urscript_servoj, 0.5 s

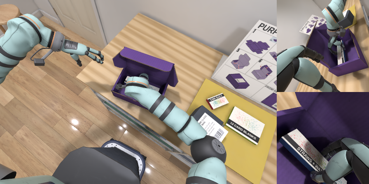R joints 69 20 -66 88 58 -98 105, 528 41 843, -1 0 -100, 100 7 -1, 35, tips 13 15 104, 18 63 106, 3 63 105. L joints 29 62 -4 115 116 -83 0, 462 243 992, 10 -18 -98, -49 85 -21, 81, tips 13 8 104, 18 -85 106, 4 -87 105. Torso joints 236. Base. Camera 269 -61 1440, 34 16 -93, 44 -90 1
servoj([1.2061, 0.3429, -1.1580, 1.5296, 1.0071, -1.7076, 1.8346]) # right
rq_move(145) # right
set_thumb([0.013, 0.015, 0.104]) # right
set_index([0.018, 0.063, 0.106]) # right
set_middle([0.003, 0.063, 0.105]) # right
servoj([0.5081, 1.0788, -0.0766, 2.0036, 2.0236, -1.4558, 0.0063]) # left
rq_move(0) # left
set_thumb([0.013, 0.008, 0.104]) # left
set_index([0.018, -0.085, 0.106]) # left
set_middle([0.004, -0.087, 0.105]) # left
set_torso([0.236])
set_base([0.000, 0.000, 0.0000])

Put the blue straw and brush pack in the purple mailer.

servoj([1.1699, 0.3257, -1.1859, 1.4839, 0.9306, -1.6323, 1.8140]) # right
rq_move(136) # right
set_thumb([0.013, 0.014, 0.104]) # right
set_index([0.017, 0.065, 0.106]) # right
set_middle([0.003, 0.064, 0.105]) # right
servoj([0.5068, 1.0784, -0.0761, 2.0026, 2.0241, -1.4557, 0.0044]) # left
set_index([0.018, -0.087, 0.105]) # left
set_middle([0.003, -0.087, 0.105]) # left
set_base([0.000, 0.000, -0.0002])
